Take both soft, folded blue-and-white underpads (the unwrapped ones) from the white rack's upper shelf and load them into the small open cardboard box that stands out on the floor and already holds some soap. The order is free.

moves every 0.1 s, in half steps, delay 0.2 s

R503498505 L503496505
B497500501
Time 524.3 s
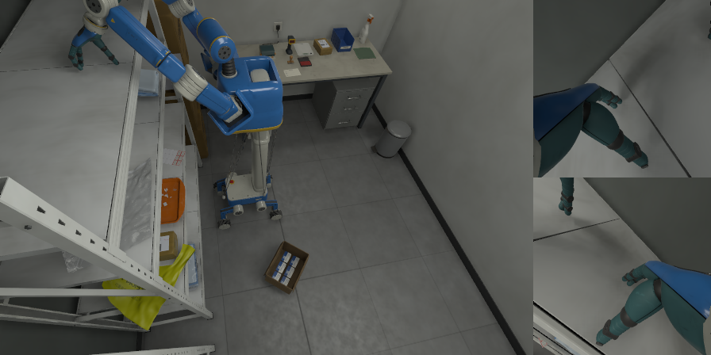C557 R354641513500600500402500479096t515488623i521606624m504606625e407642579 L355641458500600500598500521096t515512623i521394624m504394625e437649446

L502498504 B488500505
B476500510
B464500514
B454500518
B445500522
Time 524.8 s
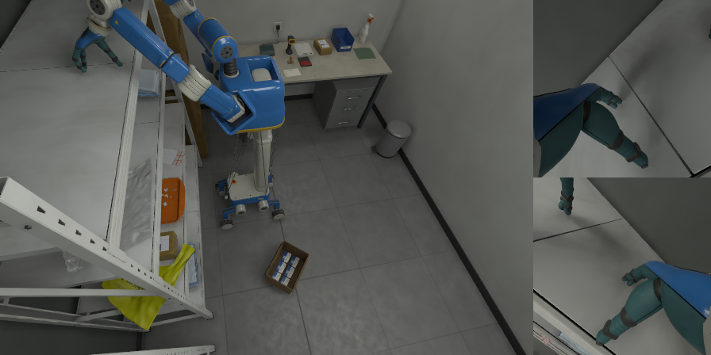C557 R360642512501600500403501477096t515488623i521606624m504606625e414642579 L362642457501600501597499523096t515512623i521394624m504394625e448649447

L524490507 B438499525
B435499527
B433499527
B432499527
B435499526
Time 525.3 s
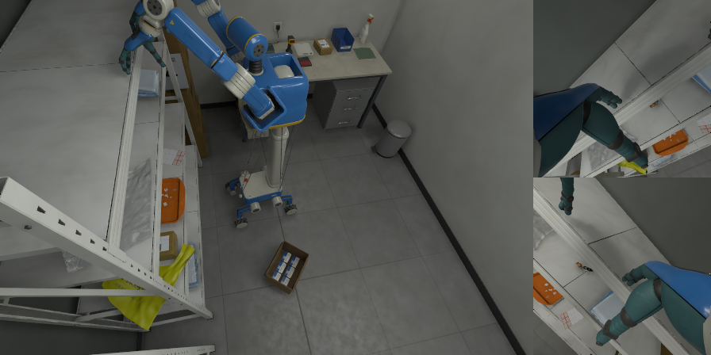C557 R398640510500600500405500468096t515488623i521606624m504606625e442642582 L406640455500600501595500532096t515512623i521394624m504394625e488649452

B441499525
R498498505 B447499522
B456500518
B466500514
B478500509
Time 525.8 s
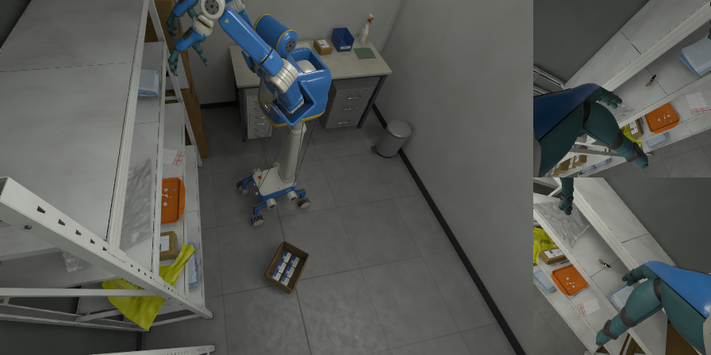C557 R430640512500600500408500460096t515488623i521606624m504606625e468642586 L443640458499600500592500540096t515512623i521394624m504394625e524649461

B491500504
hold
hold
hold
hold
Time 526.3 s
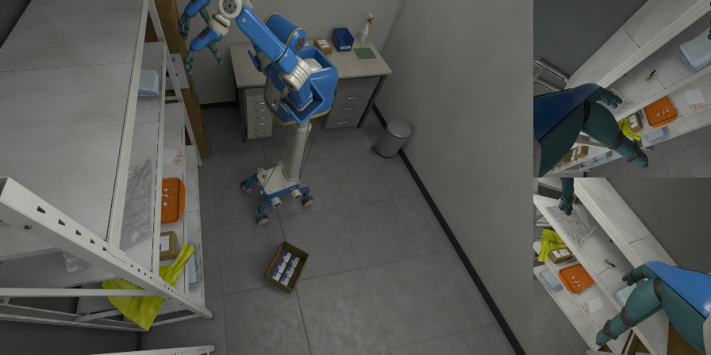C557 R435641511500600500409500459096t515488623i521606624m504606625e473642587 L448641458500600500591500541096t515512623i521394624m504394625e531649463

hold
hold
hold
hold
hold
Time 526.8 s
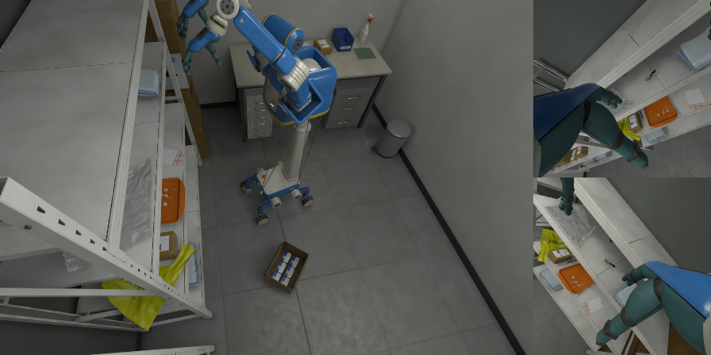C557 R436640512500600500409500459096t515488623i521606624m504606625e473642587 L449641458500600500591500541096t515512623i521394624m504394625e531649463

hold
R495506507499492503500
R496512514497482506500
R494520522496468509500 L507494508
R489528526496460514500
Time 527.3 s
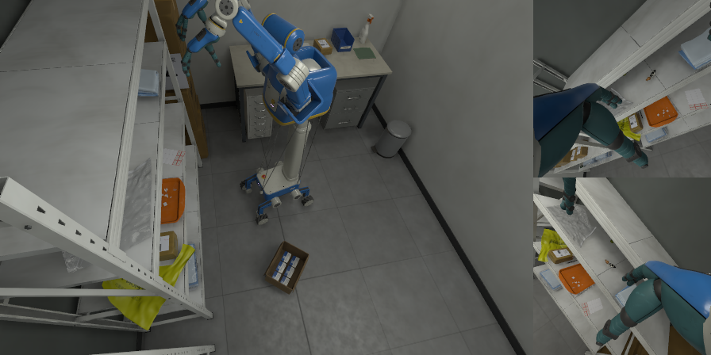C557 R434642511498600500411498454096t515488623i521606624m504606625e471642591 L448641457500600501591500541096t515512623i521394624m504394625e531649463

R480542529498450517500
R473550531497442520500e446534589
R469556531501434522500e444544588
R470558533505430525500e446550580
R472556532507432526500e449552565
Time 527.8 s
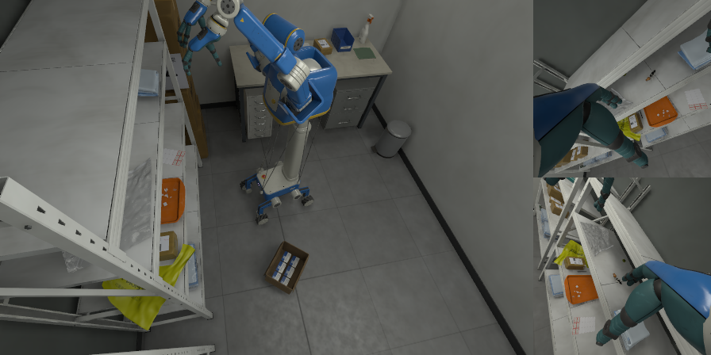C557 R428653517484599494442486420096t515488623i521606624m504606625e458649613 L448641458500600500591500541096t515512623i521394624m504394625e531649463

R473556531510432526500e452554554
R475558530514432529500e457554542
R473560531517432532500e461552533
R472558529522434531500e467546523
R472560529525436532500e471540514
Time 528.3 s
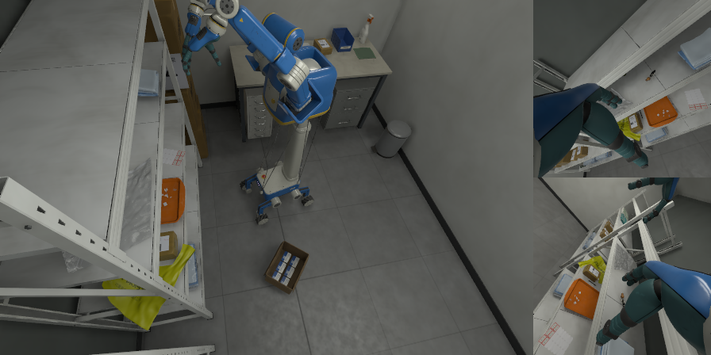C557 R420668525465593489501488401096t515488623i521606624m504606625e447662626 L448641458500600500591500541096t515512623i521394624m504394625e531649463

R472560529527438533500
R472560529530440534500
R474558528534440534500
R474558528537442534500
R474558528539444533500e487512489
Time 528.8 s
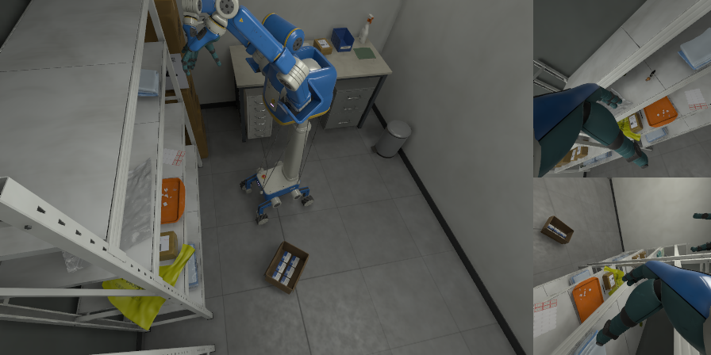C557 R412682531448584486547515413096t515488623i521606624m504606625e442670629 L448641458500600500591500541096t515512623i521394624m504394625e531649463

R474560528542446534500
R474558528543450533500
R474558528546452534500
R473556526548454533500
R475552525547458531500
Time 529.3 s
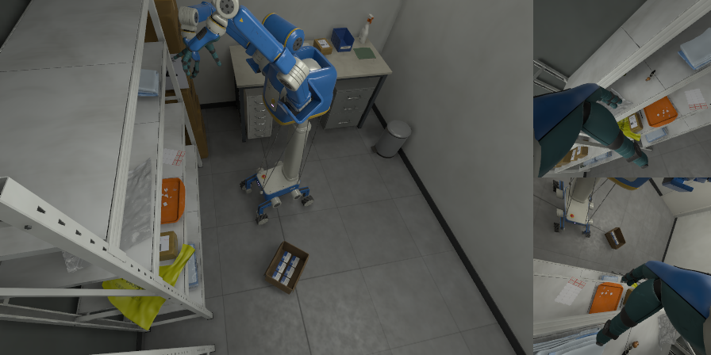C557 R403699539431570485569560460096t515488623i521606624m504606625e438674626 L448641458500600500591500541096t515512623i521394624m504394625e531649463

R478546521542466527500e497500486
R483538519535474522500
R490526515528482517500
R494518510520488512500
R497510506511492508500
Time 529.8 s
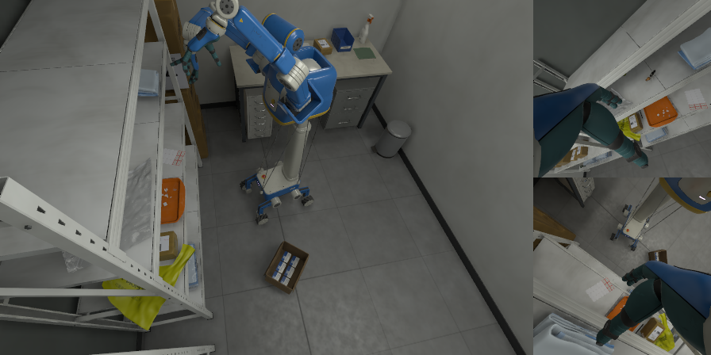C557 R397710544420559486559580503096t515488623i521606624m504606625e437675623 L448641458500600500591500541096t515512623i521394624m504394625e531649463

R500502504
R502498504500500500500
hold
hold
hold
hold
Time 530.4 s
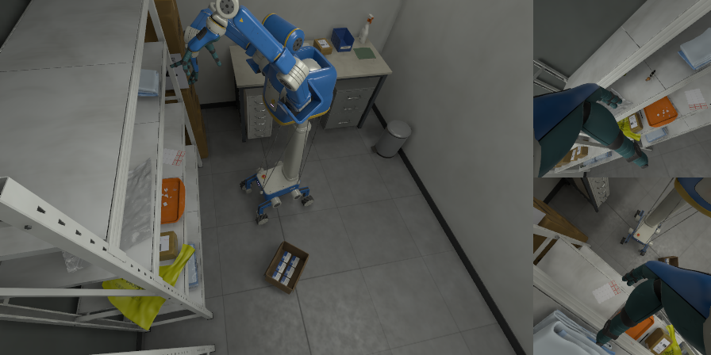C557 R397711544419557487557582509096t515488623i521606624m504606625e436675623 L448641458500600500591500541096t515512623i521394624m504394625e531649463

R505494502
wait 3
R487500498
R468502495
R442508491501498497500
R424510487
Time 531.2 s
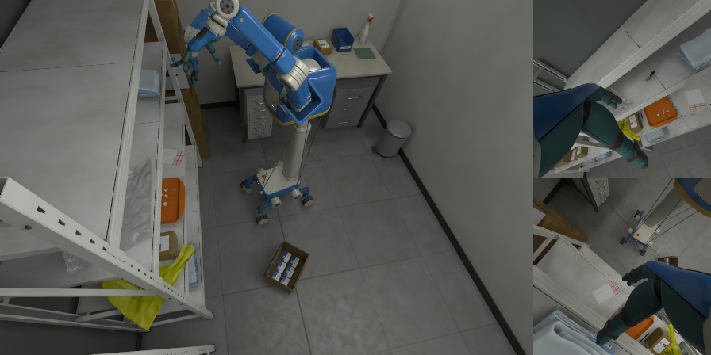C557 R395711544419557487557582509096t515488623i521606624m504606625e436675622 L448641458500600500591500541096t515512623i521394624m504394625e531649463

R413512484501498497500e483514457
R413512484501498497500e483514452
R422512486501498497500e485516451
R432516489501500497500
R455524493500500496500
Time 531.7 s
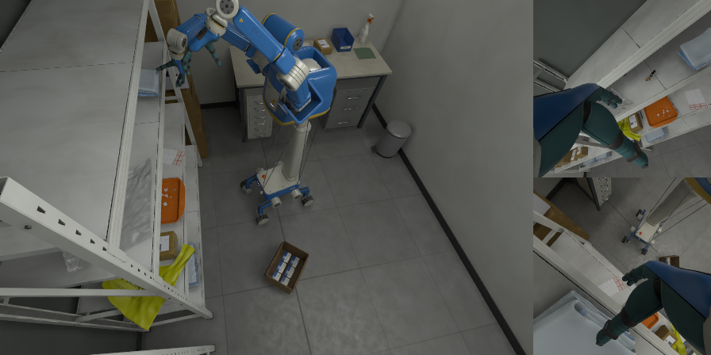C557 R375714540421560486559580511096t515488623i521606624m504606625e431679612 L448641458500600500591500541096t515512623i521394624m504394625e531648463

R475532496500498496500
R489536501500498496500
R496534502t500505501i500495501m500495500
R505526504
R511516503500500504500t500504501i500494501m500495500
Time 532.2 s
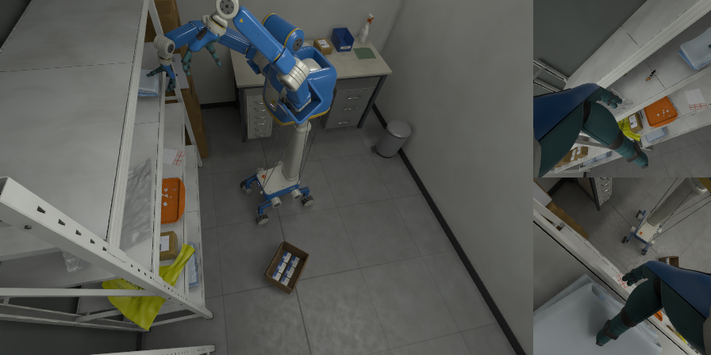C557 R366721539424563486562577512096t515488623i521606624m504606625e429684607 L448641458500600500591500541096t515512623i521394624m504394625e531649463

R515508503498500508500t500504501i500498500m500499500
R518502504499500510500t500510502i500496501m500498500
R516498505497500511500t500508501i500496500m500495500
R516498505497500511500t500508501i500496500
R515498506499500510500t500502500m500495500
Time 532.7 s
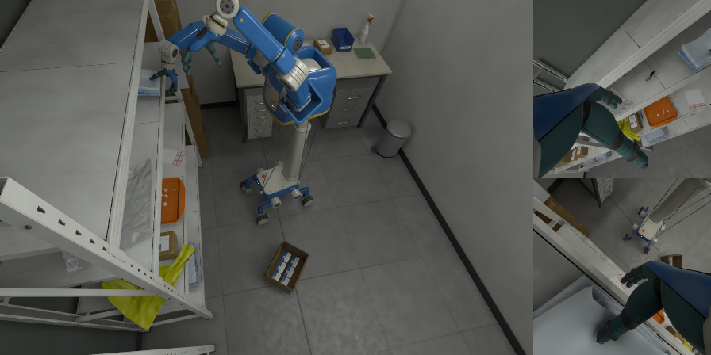C557 R368726539421560485559580511095t515491624i521599626m504601625e429685611 L448641458500600500591500541096t515512623i521394624m504394625e531649463

R514498504499500510500t500500501i500497500m500495500
R514496504499500510500i500496500m500495500
R513496502497500511500m500495500e506492515
R513496502498500513500t500501500i500496500m500495500
R514494504498500513500i500496500m500495500
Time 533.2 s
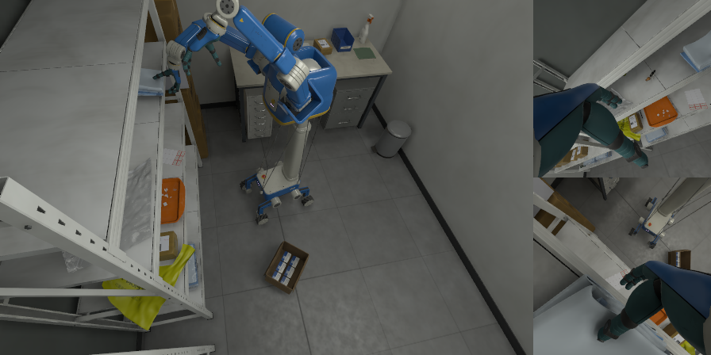C557 R371725540415551484550586510086t515491624i521592626m504592625e430684617 L448641458500600500591500541096t515512623i521394624m504394625e531649463

R513494502499500510500i500496500m500495500
R511494503499500510500i500496500m500495500
R508496502497500511500i500496500m500495500
R506496503498500513500i500496500m500495500
R506494503497500511500i500496500m500495500
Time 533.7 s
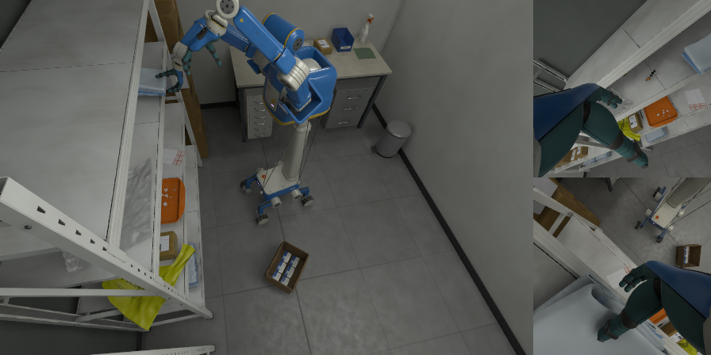C557 R373724540411542483541591508079t515492624i521586626m504585625e431682620 L448641458500600500591500541096t515512623i521394624m504394625e531649463

R506494503497500511500i500496500m500495500
R505492502497500511500i500495500m500495500
R505494502500500512500i500495500m500495500
R505494502500500512500i500495500m500495500
R504494500498500513500i500495500m500495500
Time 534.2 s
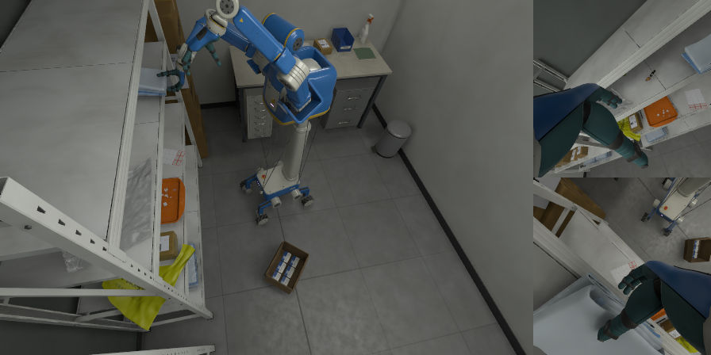C557 R374723540407532482532595506072t515492624i521580626m504578625e432682622 L448641458500600500591500541096t515512623i521394624m504394625e531649463

R503492501497500511500i500494500m500495500
R503494501497500511500i500494500m500495500
R503494501498500508500i500494500m500495500
R504496503499500507500i500494500m500495500
Ri500494500m500495500
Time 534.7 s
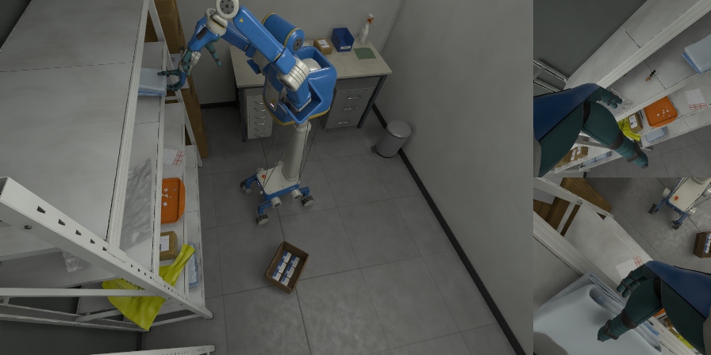C557 R374722540404523482522597504064t515492624i521571626m504570625e432682623 L448641458500600500591500541096t515512623i521394624m504394625e531649463

R501496502i500494500m500495500
Ri500494500m500495500
Ri500494500m500495500
Ri500493500m500495500
Ri500493500m500495500
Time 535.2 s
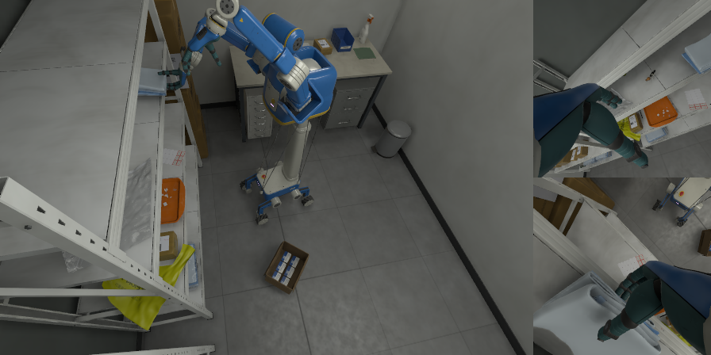C557 R374722540404521482520598504056t515492624i521563626m504563625e432682623 L448641458500600500591500541096t515512623i521394624m504394625e531649463

R505492502i500493499m500495499
R508484502i500493499m500495499
R513472502i500493499m500495500
R518462504m500496500
R528458505i500495499m500496500e512478505
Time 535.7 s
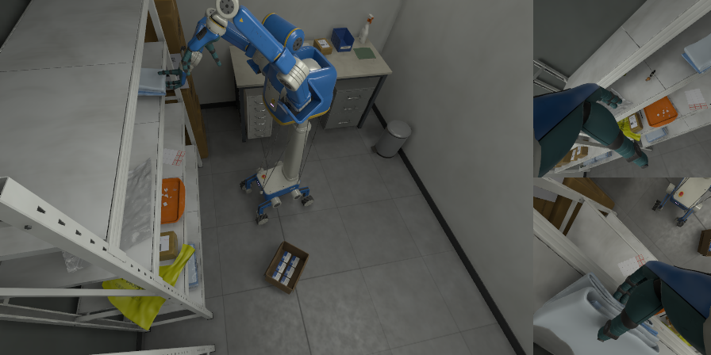C557 R374720540404521482520598504047t515492624i521553625m504555625e433681624 L448641458500600500591500541096t515512623i521394624m504394625e531649463

R540460506499500498500t500499500m500495500
R557466505
R574476505501500497500m500495500
R587484505501500497500t500510502i500497499m500499499
R593488503500500496500t501522503i499491496m500497497
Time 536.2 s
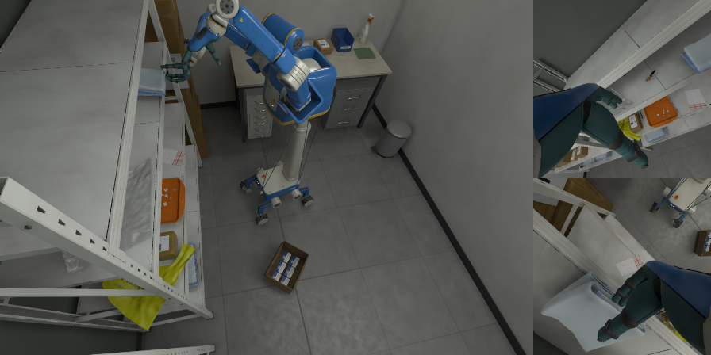C557 R384711541404521482521598504042t515491624i521547624m504549625e436676626 L448641458500600500591500541096t515512623i521394624m504394625e531648463

R596490504500502496500t500505500i500504501m500503500e515476499
R596492504502502495500t500499499e515474494
R591502500t500494498i501508503e511480487
R587516496502500495500t500499499e505486479
R574536489502502492500
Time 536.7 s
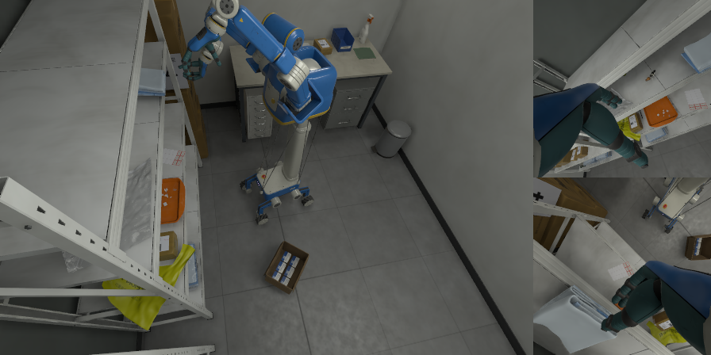C557 R407709542405525482524597504034t515501625i521549625m504550625e440671626 L448641458500600500591500541096t515512623i521394624m504394625e531648463

R561556482502502487500t500503500
R551576477502500487500t500505500
R545588473502500487500t500506500
R537594475500500488500t500507500e476522447
R530598479501500490500t500510500
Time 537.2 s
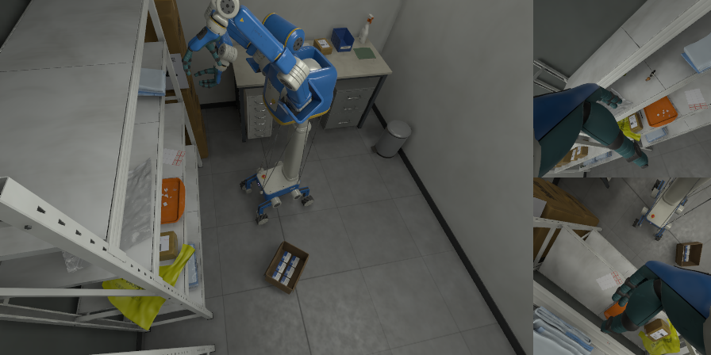C557 R423723538407532483532595506032t515504625i521550625m504550625e436672615 L448641458500600500591500541096t515512623i521394624m504394625e531649463

R522600486501500493500t500513500
R512602489501500493500t500513500
R507606492t500512500
R503604494500500496500t500510500
R503600494500500496500t500509500e480554463
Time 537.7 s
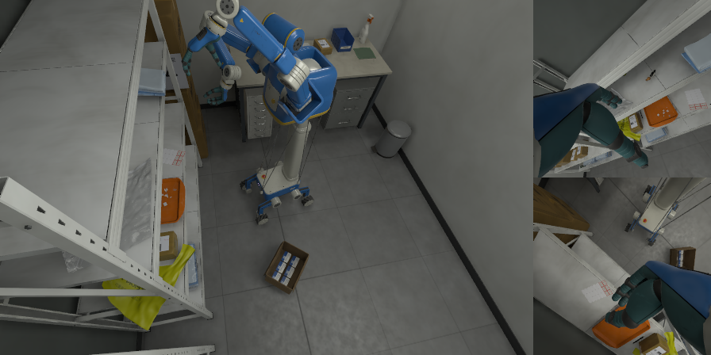C557 R429749533409539484539592506016t515519625i521550625m504550625e430682603 L448641458500600500591500541096t515512623i521394624m504394625e531648463

R503592494500500496500t500509500
R504574495501500497500t500508500
R504552498t500508499
R504530500t500507499
R503512501t500507500
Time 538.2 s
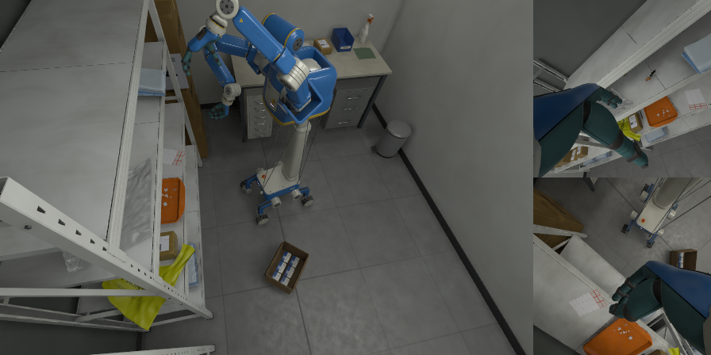C557 R429772531410542485541591507003t515532625i521550625m504550625e426694595 L448641458500600500591500541096t515512623i521394624m504394625e531649463

hold
Rt500504500
Rt500505499i499497499m500499500
Rt502517493i498489495m500495497
Rt503527487i498482491m500491495
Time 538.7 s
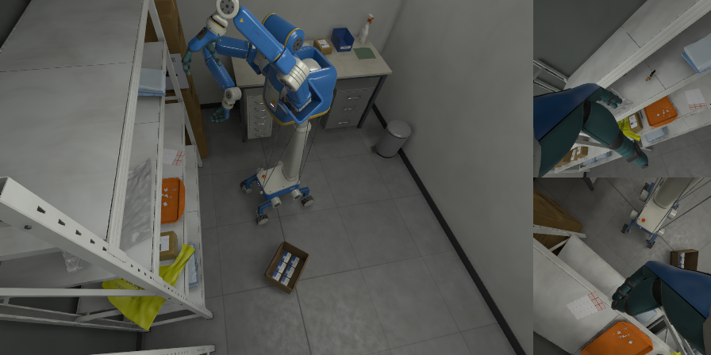C557 R429775531410542485541591507000t515540625i521551626m504550625e425696594 L448641458500600500591500541096t515512623i521394624m504394625e531649463

Rt502519492i499487494m500495497
Rt502509496i500493497m500498499
R500496504t501499500i501499500m501502501
hold
Rm500501501
hold
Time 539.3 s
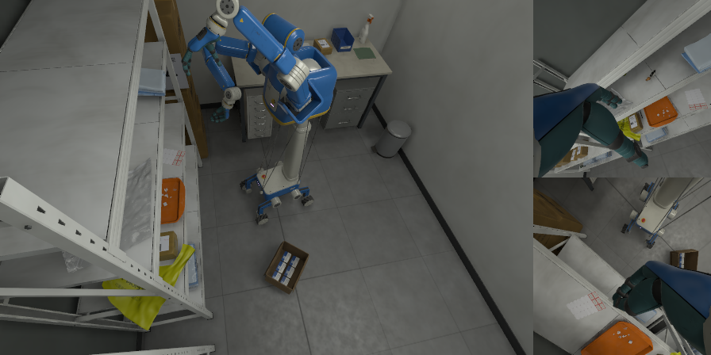C557 R429775531410542485541591507000t514541623i521551626m504549624e425695595 L448641458500600500591500541096t515512623i521394624m504394625e531649463

R501496502t500500499i500499499m500501500
R497488504499500498500t500488502i501513503m500514503
R494478506501500497500t500467503i503534504m499533504
R488466511501500497500t500457501i501542501m500542501
R483454514501500497500t500464499i499537497
R477444517500500496500i497521496
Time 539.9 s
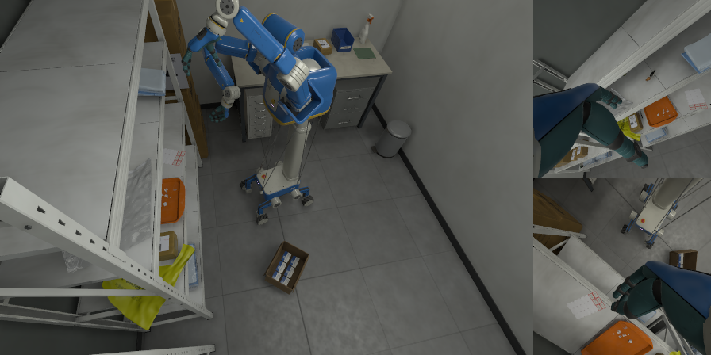C557 R428773531411543485543590507034t514522627i524571629m503570629e426693598 L448641458500600500591500541096t515512623i521394624m504394625e531649463

R476436518502498495500m500510498
R471430518502498495500t501498499i499502499
R469426519500500496500m500505499
R469426519500500496500
R469424519502500495500e520470544
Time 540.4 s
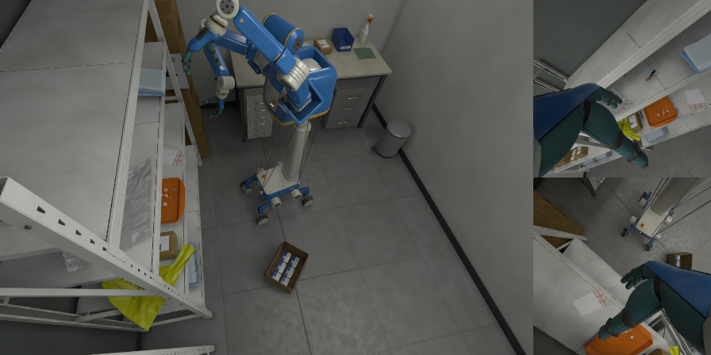C557 R421758535413547484546588508089t515495625i521599626m504598626e429685611 L448641458500600500591500541096t515512623i521394624m504394625e531649463

R469424519502500495500e520470541
R469424519502500495500
R469426519502500495500
R469426519502500495500
R469424519502500495500
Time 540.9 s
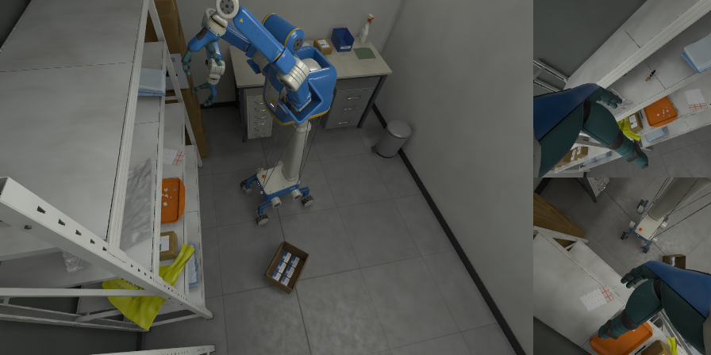C557 R413740540416552485551586509090t515495624i521599625m504599625e433679621 L448641458500600500591500541096t515512623i521394624m504394625e531649463

R469426519500500496500
R471428518500500496500
R473432517501500497500e512484509
R476440515503500496500e511484503
R482450512501500497500e508488502
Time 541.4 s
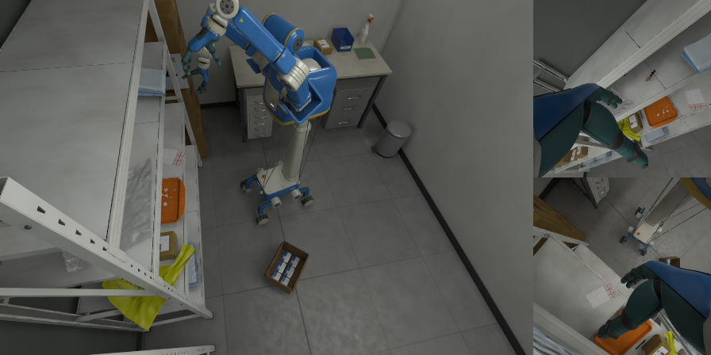C557 R406722544419556484555583510090t515495624i521599625m504599625e437676626 L448641458500600500591500541096t515512623i521394624m504394625e531649463

R487462509501500497500
R492472507
R497484504
hold
hold
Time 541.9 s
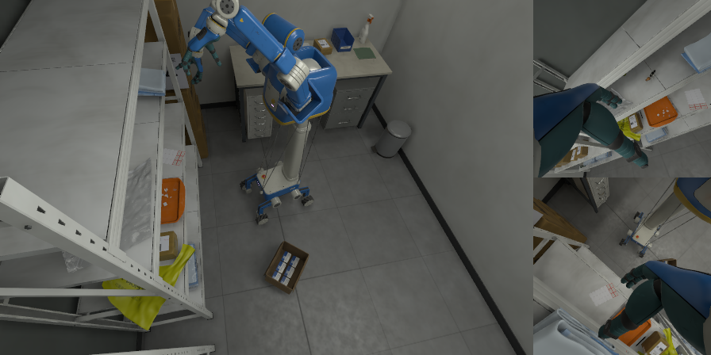C557 R401712546420558485557582511090t515495624i521599625m504599625e438674627 L448641458500600500591500541096t515512623i521394624m504394625e531649463

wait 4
R503498501
hold
hold
R485502497
R466506492
R439510485499500503500
R421512482500502504500
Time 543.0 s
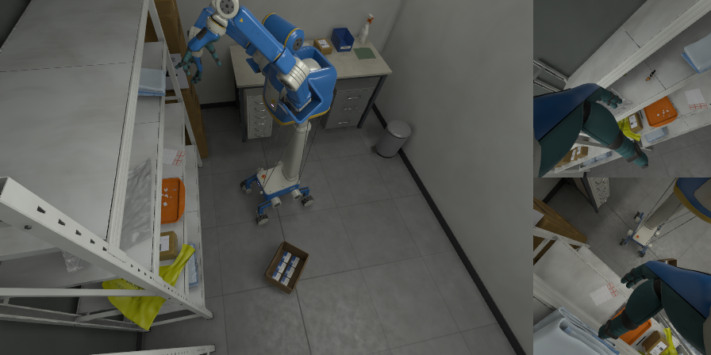C557 R399713546420558485557582510090t515495624i521599625m504599625e437675625 L448641458500600500591500541096t515512623i521394624m504394625e531649463

R409516479500502504500e482514460
R407518480
R420520483497502504500
R436524487
R458528491500500504500
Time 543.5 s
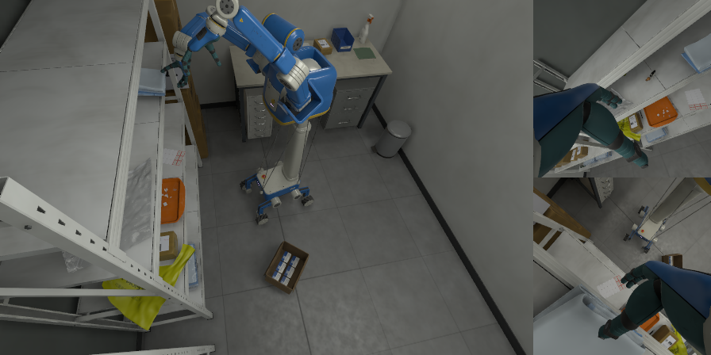C557 R378717541419556486555583510090t515495624i521599625m504599625e432679616 L448641458500600500591500541096t515512623i521394624m504394625e531649463

R477534496500500504500
R490536499498500505500
R496530500498500505500t500507500i500494500m500494500
R504520503499500507500t500514500i500488500m500488500
R509512504499500510500i500489500m500488500
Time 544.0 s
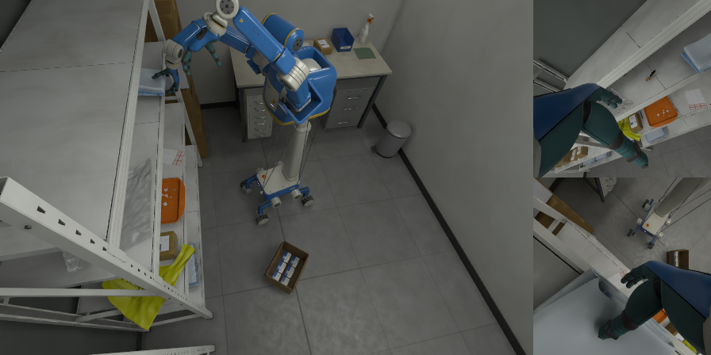C557 R369725539417553486553585509091t515494624i521599625m504599625e430684613 L448641458500600500591500541096t515512623i521394624m504394625e531649463

R514508504498500513500t500501501i500489500m500488500e504494516
R516508505498500513500i500489500m500488500
R519506506498500513500i500489500m500488500
R517502506498500513500i500488500m500488500
R516500505498500513500t500504501i500488500m500488500
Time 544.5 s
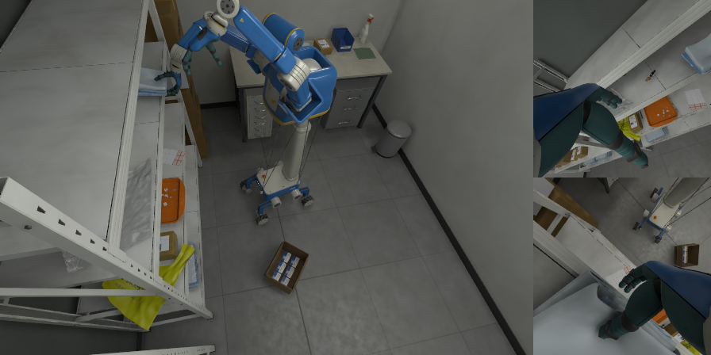C557 R371727539411544485543590507074t515492623i521581626m504581625e431683618 L448641458500600500591500541096t515512623i521394624m504394625e531648463

R518500504498500513500i500487500m500488500
R518500504498500513500t500507501i500498499m500499499
R515496503498500513500t500519502i500494498m500498499
R509492504499500510500t500513501i500495500m500495500
R504490503499500507500t500512500i500497500m500496500
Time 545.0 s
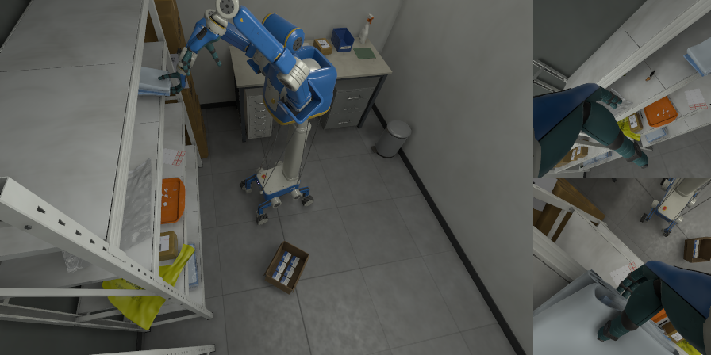C557 R375728540407533484533594506058t515494624i521567625m504567625e432682621 L448641458500600500591500541096t515512623i521394624m504394625e531648463

R499488503499500507500t500496500i500498501m500496501
R498488501498500505500t501508500i500495499m500497499
R496486502498500505500t501522499i499487496m500493497
R498486501498500505500t500510500i500499500m500499500
R498486501499500507500t500511499i500503501
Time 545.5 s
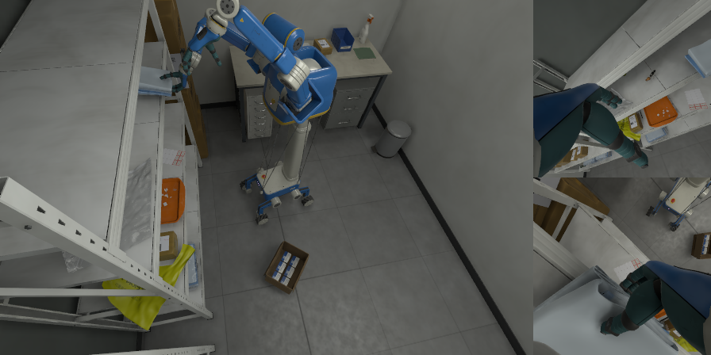C557 R375725540405527484526596505043t515503625i521560625m504562625e432681622 L448641458500600500591500541096t515512623i521394624m504394625e531648463

R500488500499500507500t501511499i500495500m500496500
R500488500498500505500t500508500i500502501m500500501
R500492500499500503500t500512500
R501494502t501517498i500493498m500496499
R501496502t500504500i500494500m500494500
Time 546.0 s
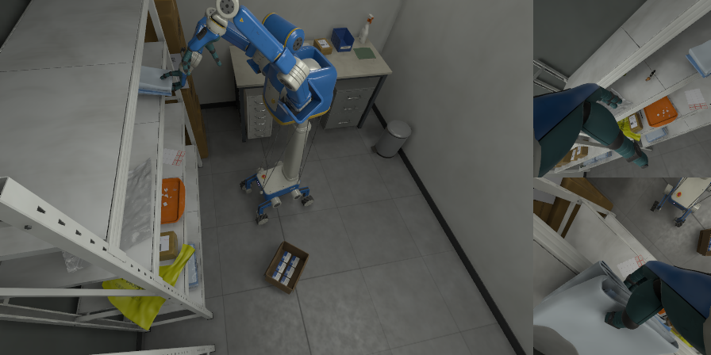C557 R374722540404522483521598504031t515514625i521559625m504560625e433681622 L448641458500600500591500541096t515512623i521394624m504394625e531648463

hold
Ri500501500m500494500
Ri500501499m500492499
Rm500492499
Rt499505499m501492498
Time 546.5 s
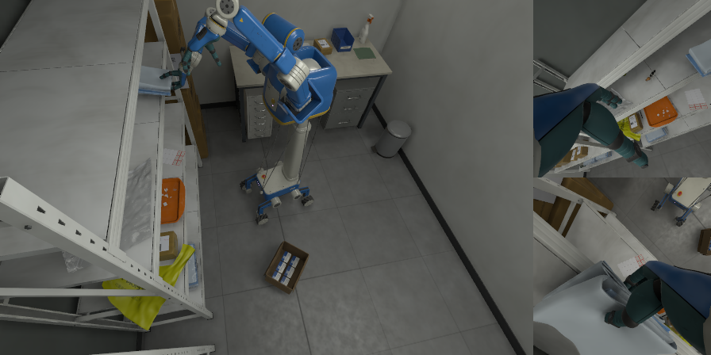C557 R374722540404521483521598504029t516514625i521559626m504557627e433681622 L448641458500600500591500541096t515512623i521394624m504394625e531648463

Rt499515498i500493498m501495497
Rt500526495i499486495m501493495
Rt499506500i500495500m500496499
Rt499509499i500499500m500496498
Rt501521496i500492497m501491496
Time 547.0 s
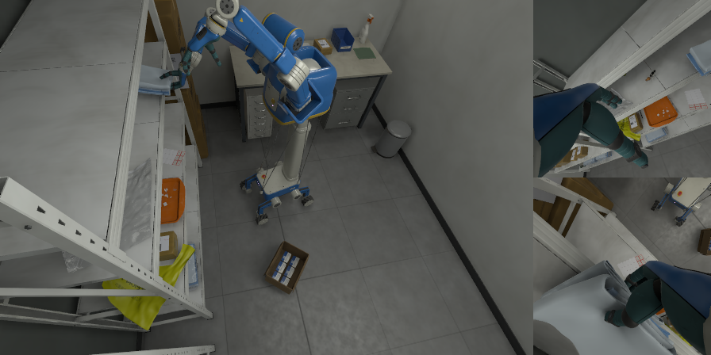C557 R374722540404521483521598504022t516518625i521556625m504554626e433681622 L448641458500600500591500541096t515512623i521394624m504394625e531648463

Rt500511499i500496499m501495498
Rt501523495i499489496m501491496
Rt502534491i498482493m501487494
Rt503540487i498478490m501485492
Rt500516497i500495498m500494497
Rt502528493i500488495m499490495
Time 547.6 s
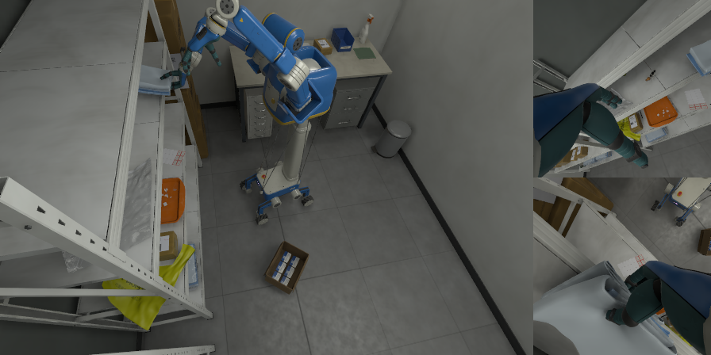C557 R374722540404522483521598504019t515520625i520553625m506553626e433681622 L448641458500600500591500541096t515512623i521394624m504394625e531648463

Rt500517497i500495498m497495497
Rt502530492i499486494m499489494
Rt501519497i500494498m500494497
Rt502531492i499487494m501490495
Rt504541486i499480490m501486493
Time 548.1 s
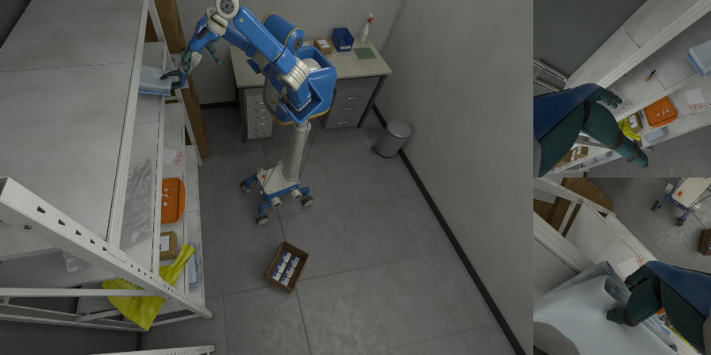C557 R374722540404521483521598504021t515520625i521555625m504555627e433681622 L448641458500600500591500541096t515512623i521394624m504394625e531648463

Ri499479490
hold
Rt505540486
Rt502518497i502495498m503493497
Rt503530492i501487495m503489495
Rt502519496i501494498m503493497
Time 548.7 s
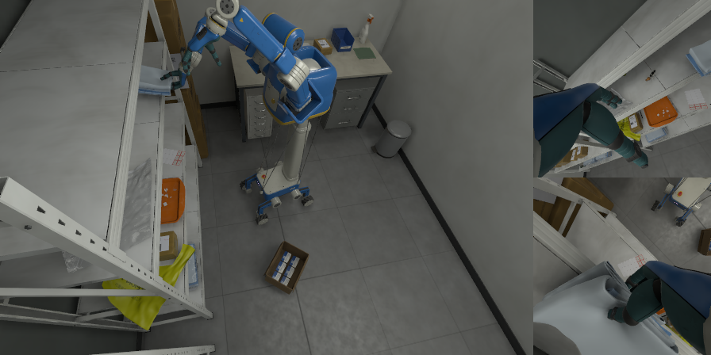C557 R374722540404521484521598504019t514521625i519555625m502555627e433681622 L448641458500600500591500541096t515512623i521394624m504394625e531648463

Rt503532491i499486494m502488494
Rt504542485i499478490m502484492
hold
hold
hold
